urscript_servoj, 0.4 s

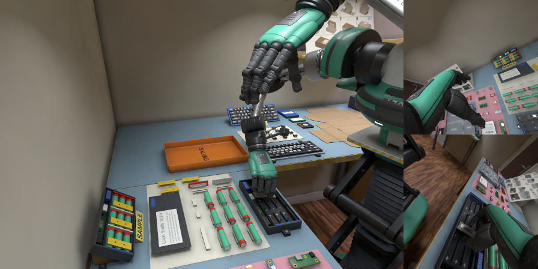R joints 36 69 -57 119 85 -45 -39, 373 -164 22, 2 3 -100, 28 96 3, 15, tips 15 26 124, 15 68 125, 6 43 74, -10 40 66, -21 39 60. L joints 97 13 -56 91 53 -110 60, 519 -9 408, 0 0 -100, -100 0 0, 96, tips 15 12 123, 21 -106 124, 4 -106 125, -13 -107 122, -28 -104 102. Torso joints 261. Base. Camera 833 347 531, -39 -82 -41, -90 44 -3
servoj([0.6261, 1.2120, -0.9916, 2.0753, 1.4816, -0.7768, -0.6801]) # right
rq_move(215) # right
set_thumb([0.015, 0.026, 0.124]) # right
set_index([0.015, 0.068, 0.125]) # right
set_middle([0.006, 0.043, 0.074]) # right
set_ring([-0.010, 0.040, 0.066]) # right
set_little([-0.021, 0.039, 0.060]) # right
servoj([1.6897, 0.2332, -0.9752, 1.5878, 0.9166, -1.9264, 1.0416]) # left
rq_move(0) # left
set_thumb([0.015, 0.012, 0.123]) # left
set_index([0.021, -0.106, 0.124]) # left
set_middle([0.004, -0.106, 0.125]) # left
set_ring([-0.013, -0.107, 0.122]) # left
set_little([-0.028, -0.104, 0.102]) # left
set_torso([0.261])
set_base([0.000, 0.000, 0.0000])

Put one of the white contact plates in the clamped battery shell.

servoj([0.6253, 1.2107, -0.9921, 2.0734, 1.4806, -0.7762, -0.6806]) # right
rq_move(232) # right
set_thumb([0.015, 0.030, 0.124]) # right
set_index([0.016, 0.063, 0.125]) # right
set_ring([-0.011, 0.040, 0.066]) # right
set_base([0.000, 0.000, -0.0001])
